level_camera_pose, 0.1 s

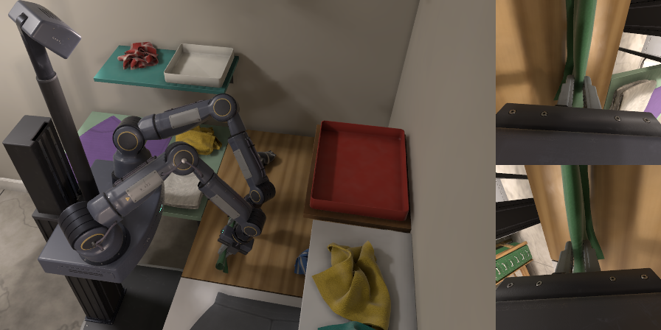R -111 1348 943, -48 87 11, 85 49 -20, 15. L -82 1348 1072, -48 87 11, -85 -49 19, 13. Base. Camera 2154, -1 70 72, 100 2 0
R472837486452587511585549480015 L480837518452587511415451519013 B500500500

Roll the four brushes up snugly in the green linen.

R469837487443581513579559482013 L476837519443581513421441518011
